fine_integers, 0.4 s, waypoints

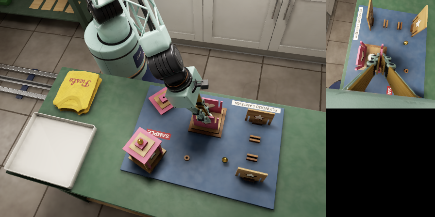R 629 -444 124, 36 0 -93, 1 -100 0, 5. Camera 733 -916 1103, -25 42 -87, 95 29 -13
62863,-44400,12378,-30872,-229,-5690,467

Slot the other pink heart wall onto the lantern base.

62889,-44402,12372,-30871,-230,-5689,2467
